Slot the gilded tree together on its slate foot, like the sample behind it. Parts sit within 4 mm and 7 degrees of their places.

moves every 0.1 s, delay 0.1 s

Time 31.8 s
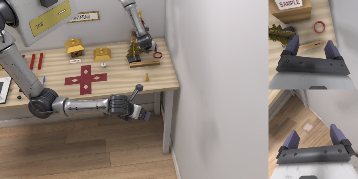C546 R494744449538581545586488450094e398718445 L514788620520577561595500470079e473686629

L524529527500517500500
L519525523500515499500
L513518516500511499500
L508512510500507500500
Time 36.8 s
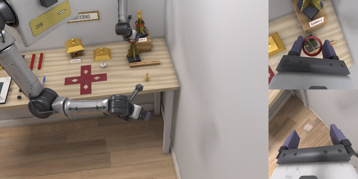C546 R494744449537581545586488450094e398718445 L486772629528576559590500457060e472665641

hold
hold
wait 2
L501508503500500501500
L502517505
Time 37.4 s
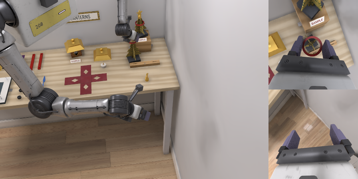C546 R494744449537581545586488450094e398718445 L486772629528576559590500457060e472666641

L501524504
L500527501
L500526500
L500522500
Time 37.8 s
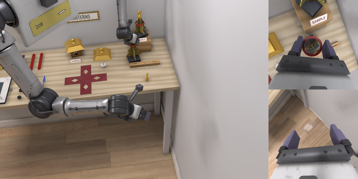C546 R494744449537581545586488450094e398718445 L487781631528576559590500457060e468673640

L501516500
L500512500
L500507499
hold
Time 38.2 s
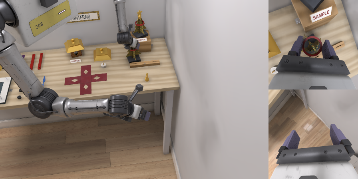C546 R494744449537581545586488450094e398718445 L487789631528576559590500457060e464680638

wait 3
L500500500
hold
hold
L500500500500500500514
hold
hold
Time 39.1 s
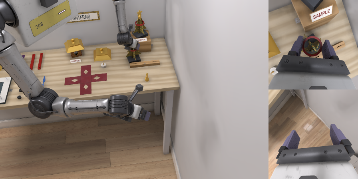C546 R494744449537581545586488450094e398718445 L487789631528576559590501457060e464680638

hold
hold
hold
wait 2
L500489496
